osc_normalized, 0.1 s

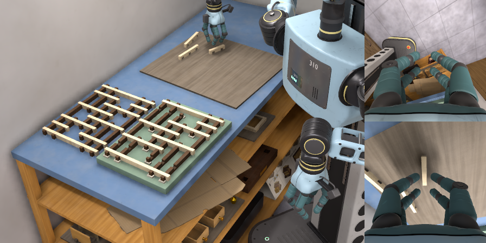R 67 -677 869, 0 -1 -100, -14 99 -1, 20, tips 18 -18 131, 19 18 131, -19 18 131, -19 -18 131. L 342 330 945, 1 -1 -100, 100 6 1, 20, tips 19 18 131, 19 -18 131, -19 -18 131, -19 18 131. Base. Camera 956 1053 1911, -31 -74 -60, -90 42 -6

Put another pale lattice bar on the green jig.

[0.003, 0.000, -0.019, 0.000, 0.000, 0.000, 0.66, 0.000, 0.000, 0.000, 0.000, 0.000, 0.000, 0.000, 0.000, 0.000, 0.000, 0.000, 0.000, 0.000, 0.000, 0.000, 0.000, 0.000, 0.000, 0.65, 0.000, 0.000, 0.000, 0.000, 0.000, 0.000, 0.000, 0.000, 0.000, 0.000, 0.000, 0.000, 0.000, 0.000, 0.000]
